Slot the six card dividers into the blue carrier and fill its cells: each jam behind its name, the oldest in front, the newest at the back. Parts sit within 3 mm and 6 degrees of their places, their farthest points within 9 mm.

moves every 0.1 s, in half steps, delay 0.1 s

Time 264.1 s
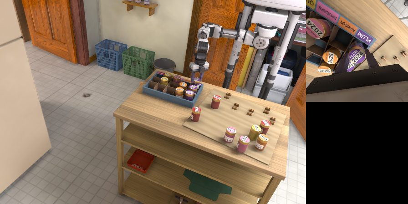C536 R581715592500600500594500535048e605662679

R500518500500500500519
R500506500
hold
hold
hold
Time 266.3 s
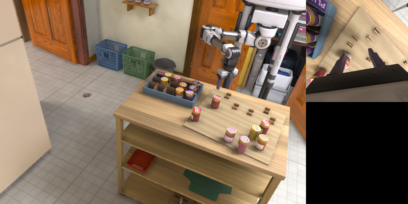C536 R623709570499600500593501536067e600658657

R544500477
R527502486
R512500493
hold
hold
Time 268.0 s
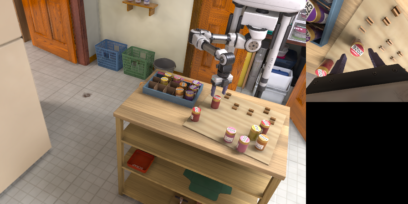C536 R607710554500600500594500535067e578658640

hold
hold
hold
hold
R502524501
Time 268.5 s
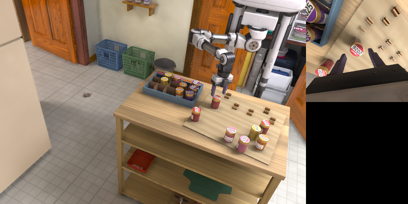C536 R608709555500600500594500535067e579658640

R499548502
R499552502
R499536502
R502518501
hold
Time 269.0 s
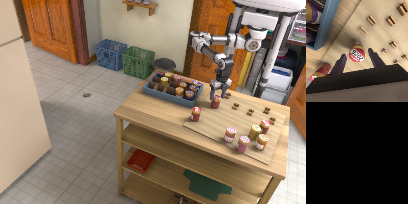C536 R608718555500600500594500535067e579663640

hold
R500498500500500500460
R500498500500500500460
R500500500500500500460
hold
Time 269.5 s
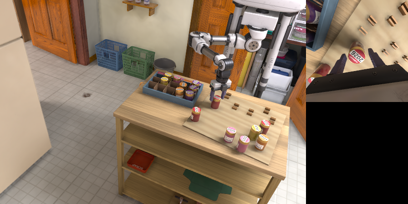C536 R608719555500600500594501535067e579663640

hold
R500500500500500500460
R500500500500500500490
R500500500500500500490
R500498500500500500490
R500484500
R495464502
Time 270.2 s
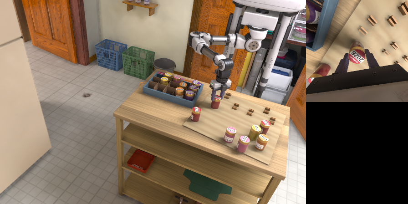C536 R608718555500600500594500535047e579663640

R473440509e500466513
R449424518
R428418526
R417424531e508462544
R407434533e509468542
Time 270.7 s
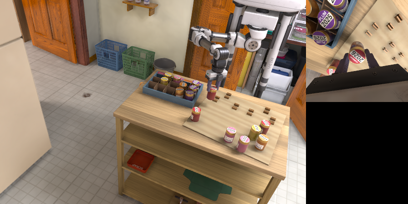C536 R595701559500600500594500535047e580654648

R401444535e509476537
R397464535e508488535
R391484539e508496535
R390496541e507502528
R390498541e506500520
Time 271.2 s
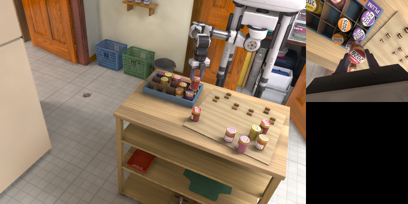C536 R569693569500600500594500535047e582651656

R390500541e503502512
R388498540e502498505
R388498540e498498495
R388500540e499498493
R389498538e494494480
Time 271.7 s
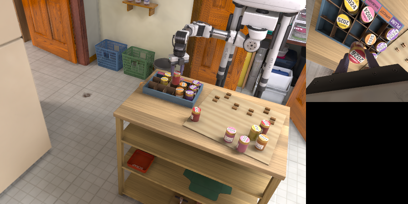C536 R541693579500600500594500535047e582651657

R389500538e493496472
R389504538e491494463
R394514536e491500458
R416528529e492508461
R440540520e494516471
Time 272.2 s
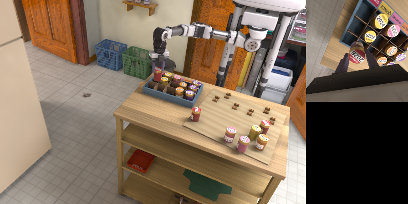C536 R515696588500600500594500535047e580651649

R466540511e495518482
R485528504e497512492
R496514498
R499504497
hold
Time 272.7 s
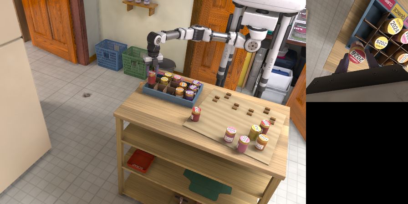C536 R510702590500600500594500535047e580654646

hold
hold
R500524500
R500552500
R502572501
R500568500
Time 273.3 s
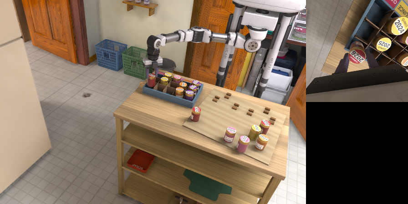C536 R510711590500600500594500535047e580659647

R502548501
R500526500500500500519e500504500
Re500494500
hold
hold
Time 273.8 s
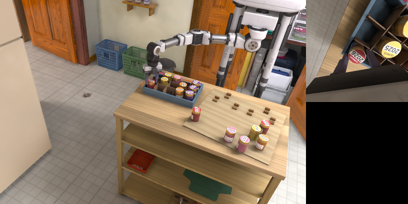C536 R510718590500600500594500535066e580662647

hold
hold
R500484500
R503468499
R512448493
R527444484
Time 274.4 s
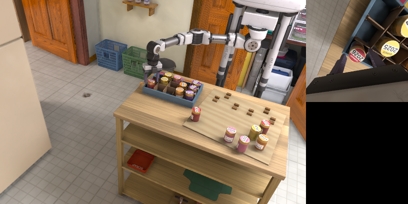C536 R510714590500600500594500535066e580659648

R555458468
R581482455e505494527
R597496444e503502521
R601498442e504500515
R603502441e500508504
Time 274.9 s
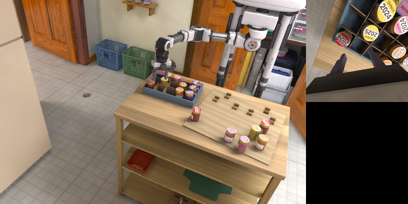C536 R528706580499600500594501535066e581658653

R603500441e501504498
R603498441e496506489
R603500441e495504482
R602500440e494502475
R602500440e495500469
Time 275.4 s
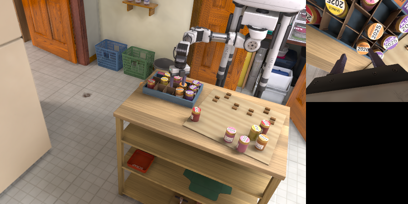C536 R553706565499600500594501535066e580659650

R603500442e494500462
R603498442e495500455
R601498442e494502448
R601498442e496500443
R601500442e497500437
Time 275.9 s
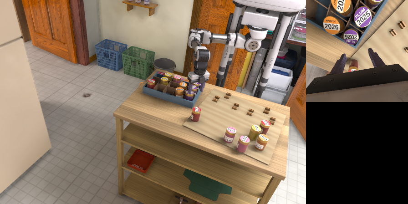C536 R579706550499600500594501535066e579659638

R601500442e500498429
R603500441e502498426
R603498441
R603498442
R601500442
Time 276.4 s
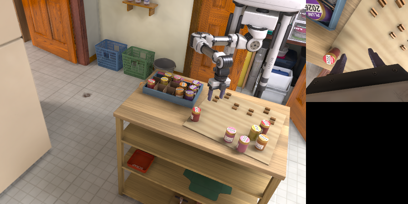C536 R605706536499600500594501535066e580658619

R601500442
R601500442
R601498442
R601498442
R602498440
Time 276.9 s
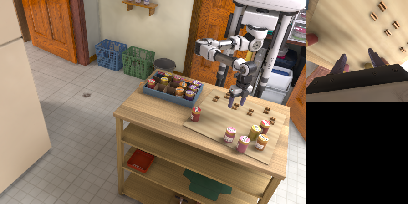C536 R630706521500600500594500535066e587659596

R602500440
R601500442
R596500446
R584506454
R567514461
